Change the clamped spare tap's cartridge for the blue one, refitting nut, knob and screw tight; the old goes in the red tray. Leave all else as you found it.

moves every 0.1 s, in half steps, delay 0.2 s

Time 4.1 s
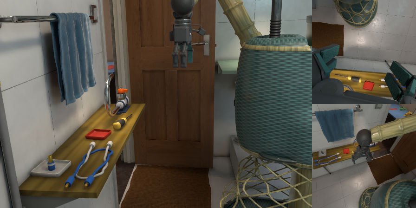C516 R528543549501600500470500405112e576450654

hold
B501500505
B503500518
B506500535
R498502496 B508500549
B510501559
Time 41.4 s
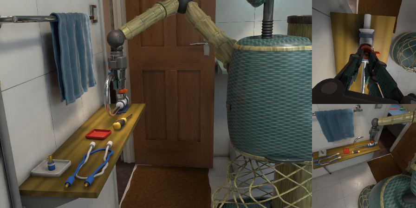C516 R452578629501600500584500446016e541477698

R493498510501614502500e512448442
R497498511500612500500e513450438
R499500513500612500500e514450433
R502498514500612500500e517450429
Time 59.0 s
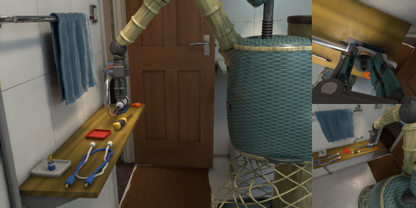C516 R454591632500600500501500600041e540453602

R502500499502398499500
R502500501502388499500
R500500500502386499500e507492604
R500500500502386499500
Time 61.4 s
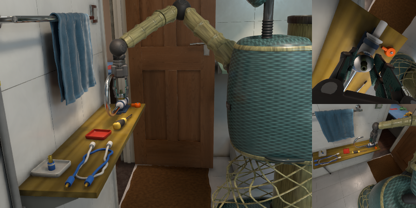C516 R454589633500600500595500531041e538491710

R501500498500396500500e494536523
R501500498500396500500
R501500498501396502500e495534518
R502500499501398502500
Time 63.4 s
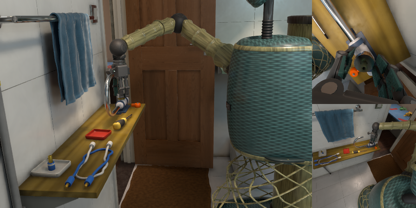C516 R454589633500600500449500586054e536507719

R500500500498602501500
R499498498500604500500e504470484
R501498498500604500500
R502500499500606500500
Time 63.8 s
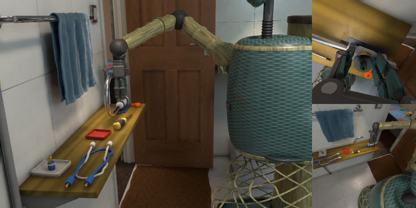C516 R454589633500600500525500597054e537501716

R500500500500606500500e506466477
R499498498500604500500
R500498500500604500500e507462473
R501498498500604500500
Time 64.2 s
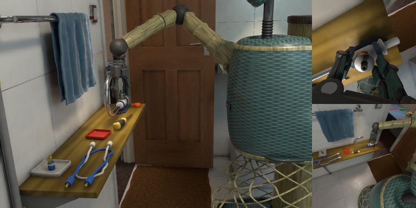C516 R454589633500600500587500549054e538493711

R501498498500606500500e507456467
R499498498500608500500
R500498500500608500500e506452457
R500498500500610500500
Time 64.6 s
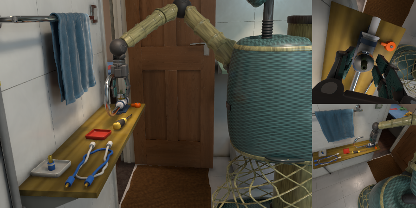C516 R454589632500600500595500470054e540483703

R502498499500610500500e509448445
R502498499500610500500
R500500500500610500500e508448433
R500498500500610500500
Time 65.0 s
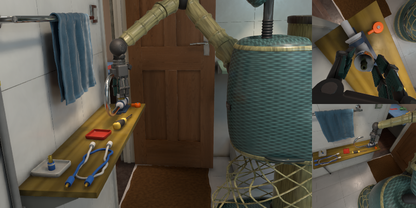C516 R454589632500600500550500414054e541474695

R500498500500610500500e507450423
R499496498500610500500
R502500499500610500500e504456412
R502500499500610500500
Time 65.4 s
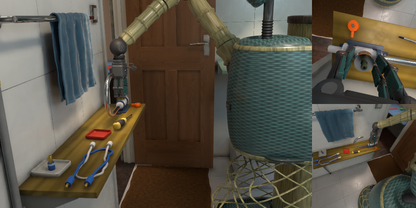C516 R454589632500600500458500409054e543460674

R500500500500610500500e501466404
R500502500500610500500
R500502500500604500500e498478407
R500500500500582500500
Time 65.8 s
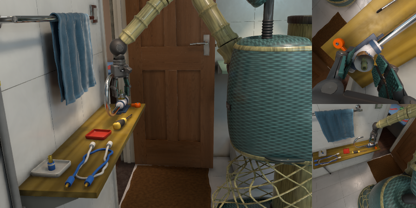C516 R454590632500600500404500472054e543452653

R500500500501556502500
R500500500501528502500
R501500498500508500460
R500500500500500500460
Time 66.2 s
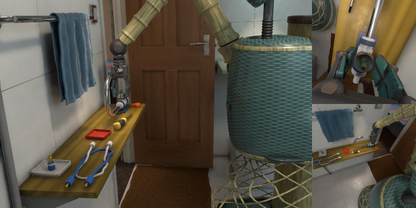C516 R454590632500600500401500517054e543450640

R500500500500500500460
R500498500500500500460
R500498500500500500490
R500498500500500500490
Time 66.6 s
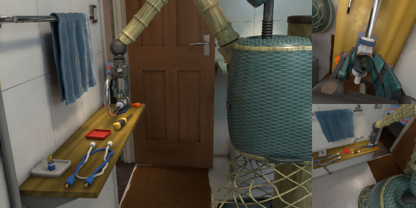C516 R454590632500600500402500518042e543450640

R500498500500494500490
R500498500500474500500e500504527
R500498500502450499500
R500500500502420499500e499514575
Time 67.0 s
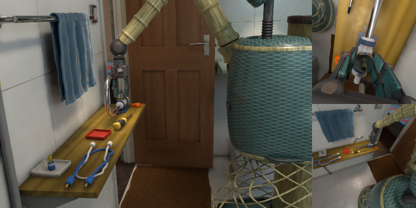C516 R454590632500600500400500509041e543450643

R500500500502400499500
R500500500499392498500
R499500498499390498500e496538603
R499500498501390498500
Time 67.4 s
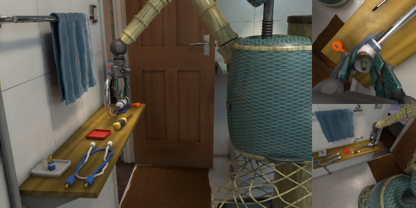C516 R454590632499600500418500442041e543454661

R499500498501390498500e494548595
R499500498501390498500
R499500498501390498500
R499500498501390498500e488554574
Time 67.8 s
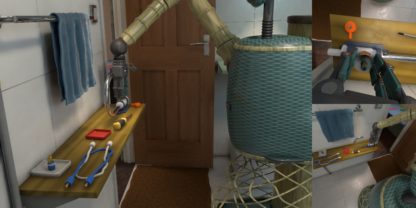C516 R454589632499600500479500402041e543462677

R499500498502390499500
R499500498502390499500e489556562
R499500498502390499500
R499500498502390499500e491552546
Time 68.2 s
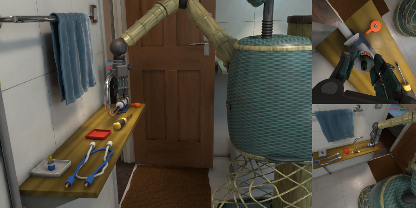C516 R454589633500600500568500426041e541477698

R499500498502390501500
R499500498502390501500e490546538
R499500498502394501500
R499500498501394502500e492542529
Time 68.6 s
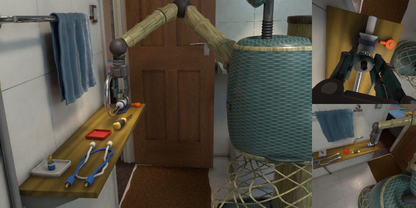C516 R454589633501600500600499501041e539488708

R499500498501394502500
R499500498501394502500e495538524
R499498498501396502500
R499498498501396502500e495534520
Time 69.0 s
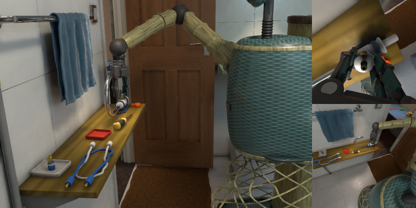C516 R454589633501600500568499573041e537497714

R499498498501396502500
R499498498501394502500
R499498498501394502500e494530516
R499498498501410502500
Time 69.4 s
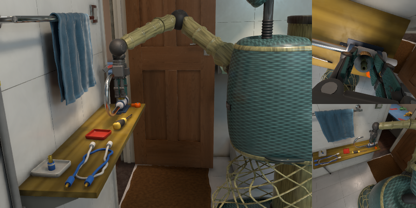C516 R454589633501600500504500600041e536502717

R499498498501432502500
R499498498501456502500
hold
hold
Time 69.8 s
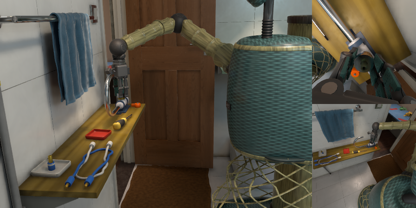C516 R454589633501600500444500583041e535507719

R499498498501500502512
hold
hold
hold
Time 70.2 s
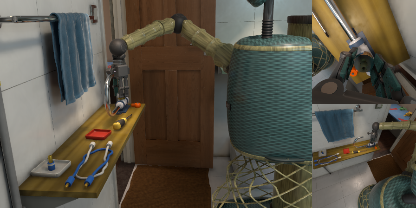C516 R454589633500600500442500582054e535507719

hold
R502500499500516500500
R502500499500540500500e501498498
R501498498500564500500
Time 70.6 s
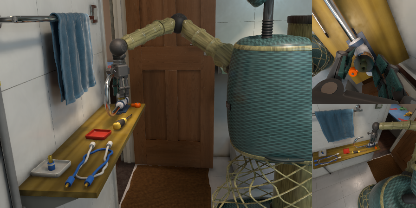C516 R454589633500600500444499583054e535507719

R499498498498588501500
R499498498498600501500e505472488
R502498499500602500500
R500500500500602500500e503470482
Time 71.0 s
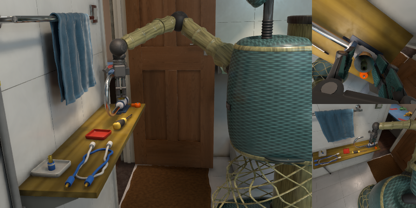C516 R454589633500600500496500600054e536504718

R499500498500604500500
R502500499500604500500e507468479
R501498498500602500500
R501498498500604500500e505464476
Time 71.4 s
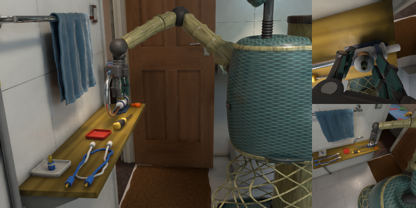C516 R454589633500600500575500566054e538496713

R500498500500604500500
R500500500500606500500
R500498500500608500500e508454464
R499496498500608500500
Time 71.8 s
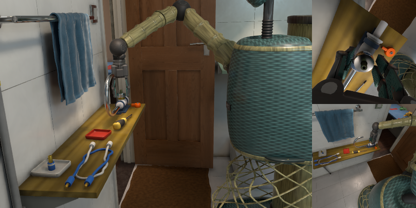C516 R454589633500600500600500492054e539486706

R502498499500610500500e508450454
R501498498501612502500
R499498498500612500500e510446441
R499498498500612500500
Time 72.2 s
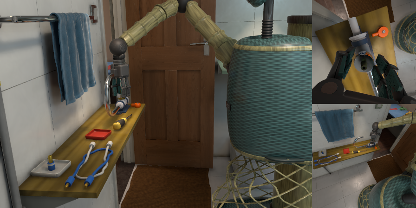C516 R454589633500600500560500420054e541475696

R500498500500614500500e509446429
R502498499500614500500
R500498500500612500500e507450417
R500498500500612500500
